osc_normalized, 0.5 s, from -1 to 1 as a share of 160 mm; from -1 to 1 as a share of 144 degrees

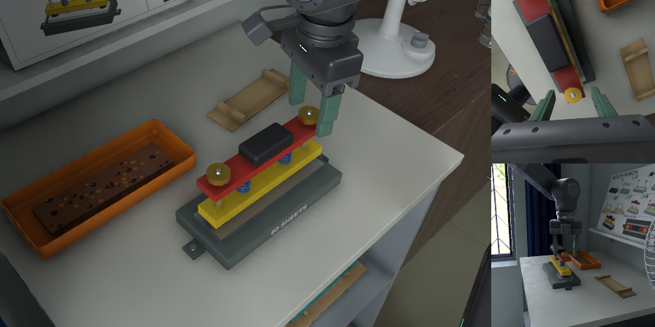R 463 -20 127, 0 0 -100, 85 -53 0, 61. Camera 273 478 576, 34 -59 -73, -85 -53 3

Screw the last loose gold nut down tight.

[-0.190, 0.050, 0.459, 0.000, 0.001, 0.000, -0.82]
